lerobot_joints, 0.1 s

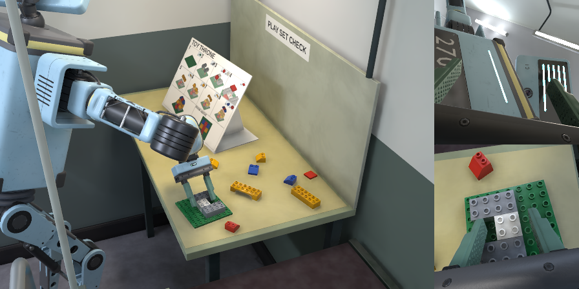R joints 90 85 -105 128 -133 104 160, 251 -532 36, -22 -67 -71, -95 30 0, 54. L joints -2 15 -2 133 135 -73 -134, 233 109 240, -4 -82 57, 63 42 65, 110. Torso joints 435. Base. Camera -590 -1353 987, 62 57 -54, 67 -74 0
{"right_j1.pos": 90.4, "right_j2.pos": 85.0, "right_j3.pos": -105.1, "right_j4.pos": 128.3, "right_j5.pos": -132.9, "right_j6.pos": 104.3, "right_j7.pos": 159.9, "right_grip.pos": 49, "left_j1.pos": -2.0, "left_j2.pos": 15.2, "left_j3.pos": -2.2, "left_j4.pos": 133.0, "left_j5.pos": 135.3, "left_j6.pos": -73.5, "left_j7.pos": -134.4, "left_grip.pos": 100, "t1.pos": 434.7, "forward.pos": 0.0, "left.pos": 0.0, "turn_left.pos": 0.0}

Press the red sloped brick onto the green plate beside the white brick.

{"right_j1.pos": 92.1, "right_j2.pos": 88.9, "right_j3.pos": -102.7, "right_j4.pos": 130.7, "right_j5.pos": -131.3, "right_j6.pos": 104.3, "right_j7.pos": 158.7, "right_grip.pos": 49, "left_j1.pos": -2.1, "left_j2.pos": 15.1, "left_j3.pos": -2.3, "left_j4.pos": 133.0, "left_j5.pos": 135.3, "left_j6.pos": -73.5, "left_j7.pos": -134.5, "left_grip.pos": 100, "t1.pos": 434.8, "forward.pos": 0.0, "left.pos": 0.0, "turn_left.pos": 0.0}
